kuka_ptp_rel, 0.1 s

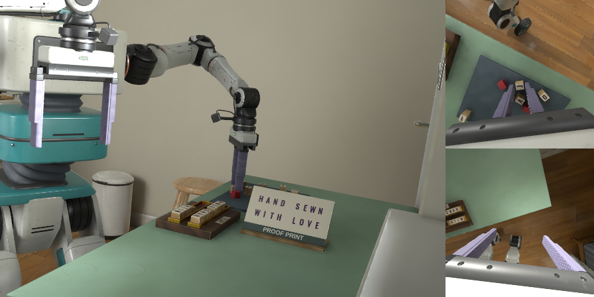R joints 110 37 -91 105 -71 96 -111, 417 -141 227, 0 0 -100, 0 -100 0, 128. L joints 59 113 -82 124 -91 67 -108, 238 498 35, 0 0 -100, -87 49 0, 30. Torso joints 302. Base. Camera 1331 -632 418, -71 68 -17, 68 73 11

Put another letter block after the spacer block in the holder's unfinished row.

L: PTP_REL {A1 -0.02, A2 -0.06, A3 0.00, A4 -0.02, A5 -0.03, A6 0.00, A7 0.06}
L: GRIP(0.0)
